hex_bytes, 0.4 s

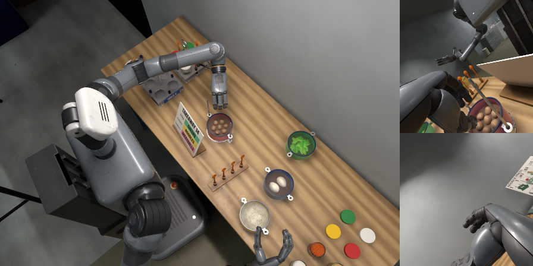R 148 1016 88, 11 -16 98, 95 -26 -15, 66, tips 17 5 124, 27 87 125, 6 88 125, -16 88 121. L -21 1144 648, 0 92 -39, -7 39 92, 26, tips 17 -26 123, 25 -68 125, 6 -68 124, -15 -69 121. Camera 1297, -8 91 40, 100 8 0

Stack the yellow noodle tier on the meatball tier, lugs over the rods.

800800800800800800A918008968017EE7448008007458018117458017EB8D74038436FC59CBB1800800800800800800800800800800800800
